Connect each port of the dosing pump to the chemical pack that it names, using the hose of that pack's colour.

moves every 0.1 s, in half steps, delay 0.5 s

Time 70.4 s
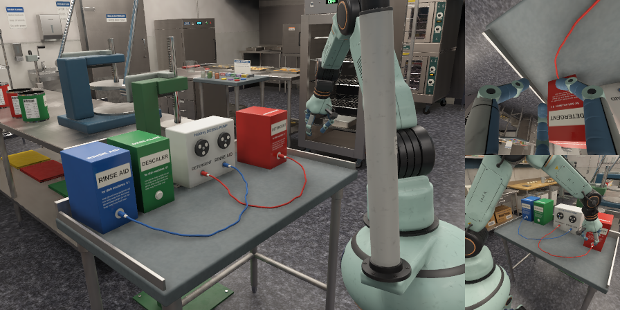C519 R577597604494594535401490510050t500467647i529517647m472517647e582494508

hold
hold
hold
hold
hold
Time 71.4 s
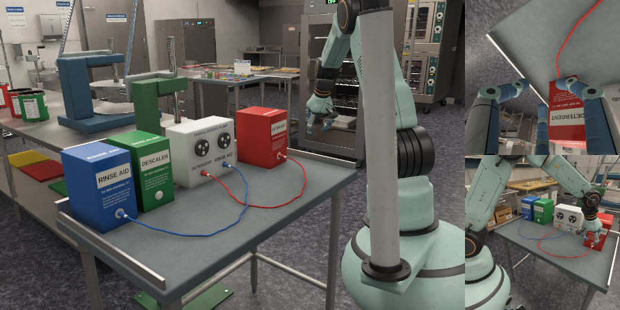C519 R577596603495594535401491510050t500467647i529517647m472517647e582493507

done
